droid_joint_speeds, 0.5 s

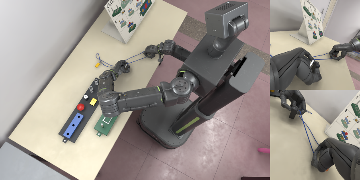R joints -15 -1 -29 127 -16 -77 17, 361 -35 -1, -1 7 -100, 99 13 0, 0, tips 14 35 90, 16 43 91, 6 38 53, -8 36 47, -19 35 43. L joints 81 51 -128 94 5 35 121, 405 116 34, -55 -65 -53, -78 62 5, 7, tips 15 -25 91, 15 -51 93, 5 -38 52, -9 -36 47, -18 -35 43. Torso joints 724. Base. Camera 80 643 1292, 15 -32 -94, -79 -60 8

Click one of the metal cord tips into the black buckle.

[0.00, 0.00, 0.00, 0.00, 0.00, 0.00, 0.00, 1.00, 0.000, 0.000, 0.000, 0.000, 0.000, 0.000, 0.000, 0.000, 0.000, 0.000, 0.000, 0.000, 0.000, 0.000, 0.000, 0.07, 0.07, -0.01, 0.04, -0.23, -0.09, 0.11, 1.00, 0.000, 0.000, 0.000, 0.000, 0.000, 0.000, 0.000, 0.000, 0.000, 0.000, 0.000, 0.000, 0.000, 0.000, 0.000, 0.000, 0.000, 0.000, 0.000]
